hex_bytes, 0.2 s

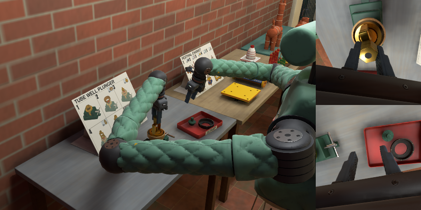R 187 805 1557, -22 96 19, 65 0 76, 45. L 14 836 1393, 0 100 0, -55 0 83, 29. Camera 1008, 1 48 88, 100 -2 0

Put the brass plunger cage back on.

8007FF8008008008009737FE80A7FB7FE7FFC61FFB
